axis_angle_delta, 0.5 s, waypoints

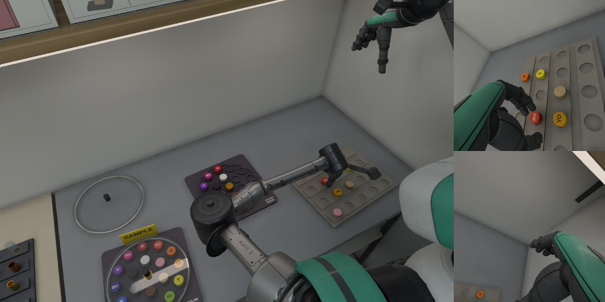R 570 -133 424, 0 0 -100, 100 0 0, 96, tips 15 -12 123, 21 106 124, 4 106 125, -13 107 122, -28 104 102. L 459 -57 73, 0 1 -100, -76 65 1, 34, tips 14 -23 124, 24 -71 125, 6 -72 125, -9 -40 65, -21 -39 59. Base. Camera -14 377 821, 66 -14 -73, -24 -97 -3

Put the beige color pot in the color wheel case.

right position: 0.0 0.0 0.0
left position: -1.0 -7.5 -2.4; rotation: 0.17 -0.50 0.85 0.9; gripper: 3.4; thumb: 0.0 0.0 0.0; index: 0.0 0.0 0.0; middle: 0.0 0.0 0.0; ring: 0.0 0.0 0.0; little: -0.1 0.0 0.0
